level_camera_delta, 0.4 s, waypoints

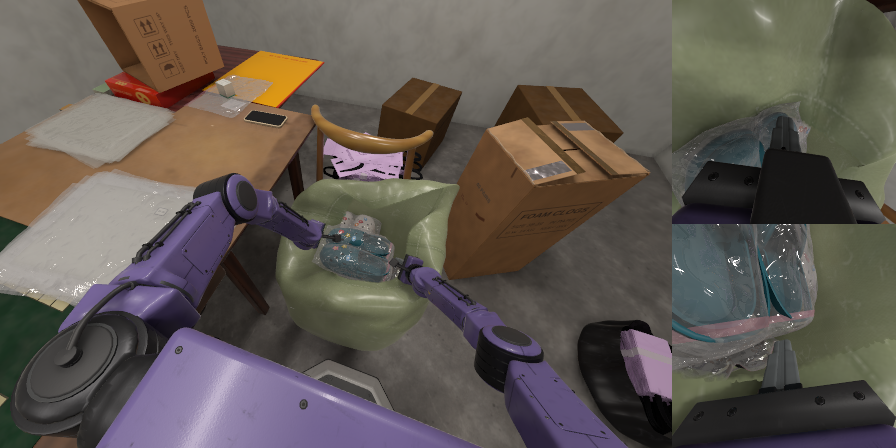R 247 871 453, -16 69 71, 30 -65 70, 0. L -65 815 548, 13 81 58, 32 -58 75, 0. Camera 1320, 0 81 59, 100 0 0

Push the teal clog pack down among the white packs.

R507474488501499501501 L520477484500502499500
